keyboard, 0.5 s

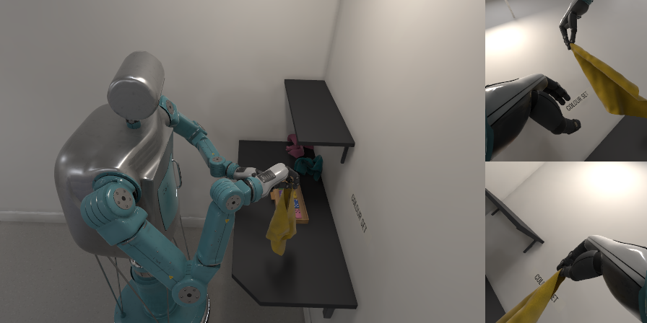R 153 580 640, 62 71 34, 62 -71 34, 0, tips 13 46 124, 22 50 126, 3 51 127. L 105 760 799, 74 54 -41, -47 84 26, 45, tips 15 -16 124, 21 -76 125, 4 -77 125. Base. Camera 961, 2 61 79, 100 -3 0

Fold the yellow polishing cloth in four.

L> f1
